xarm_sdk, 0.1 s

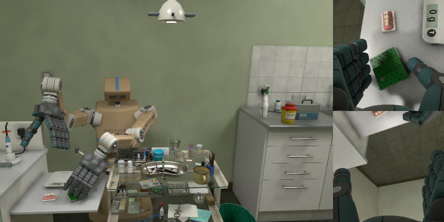R 778 -356 1042, 42 -14 -90, 45 89 7, 156, tips 0 -96 181, 43 93 184, 14 93 184, -14 93 184, -43 93 184. L 744 -233 789, 17 -60 -78, -97 4 -24, 79, tips 0 53 180, 43 -52 184, 14 -52 184, -14 -52 184, -43 -52 184. Camera 1900 -65 1451, -94 23 -24, 23 97 2
right.set_servo_cartesian([778.3, -355.6, 1042.5, 175.8, 25.8, 151.3])
right.set_gripper_position(850)
right.move_thumb(0.0, -95.9, 180.6)
right.move_index(42.7, 92.9, 183.7)
right.move_middle(14.2, 92.9, 183.7)
right.move_ring(-14.2, 92.9, 183.7)
right.move_little(-42.7, 92.9, 183.7)
left.set_servo_cartesian([744.2, -233.3, 789.1, -162.6, -35.2, -102.7])
left.set_gripper_position(429)
left.move_thumb(0.0, 53.1, 180.3)
left.move_index(42.7, -51.7, 183.7)
left.move_middle(14.2, -51.7, 183.7)
left.move_ring(-14.2, -51.7, 183.7)
left.move_little(-42.7, -51.7, 183.7)

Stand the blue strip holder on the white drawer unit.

right.set_servo_cartesian([778.2, -355.5, 1042.7, 175.8, 25.8, 151.3])
left.set_servo_cartesian([745.1, -230.4, 819.2, -162.6, -35.2, -102.5])
left.set_gripper_position(448)
left.move_thumb(0.0, 55.5, 180.2)
left.move_index(42.7, -52.9, 183.7)
left.move_middle(14.2, -52.9, 183.7)
left.move_ring(-14.2, -52.9, 183.7)
left.move_little(-42.7, -52.6, 183.7)
